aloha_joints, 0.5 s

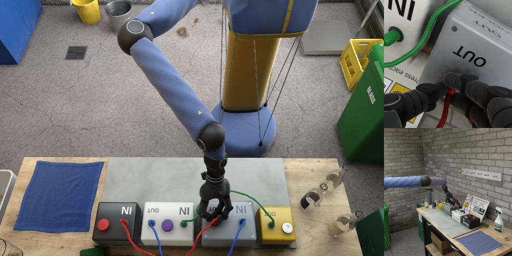R joints 93 41 -106 82 -56 -15 16, 1013 -321 182, 47 0 -88, -35 92 -19, 0, tips 0 -13 176, 15 4 176, -15 13 177. Torso joints 874. Base. Camera 1317 -385 1283, -53 -1 -85, 2 100 -2
[1.630, 0.715, -1.843, 1.436, -0.974, -0.254, 0.275, 0.00, 0.000, -0.013, 0.176, 0.015, 0.004, 0.176, -0.015, 0.013, 0.177, 0.874, 0.000, 0.000, 0.000]

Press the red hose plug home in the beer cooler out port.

[1.638, 0.711, -1.839, 1.433, -1.000, -0.244, 0.279, 0.08, 0.000, -0.021, 0.177, 0.015, 0.019, 0.178, -0.015, 0.021, 0.178, 0.873, 0.000, 0.000, 0.000]
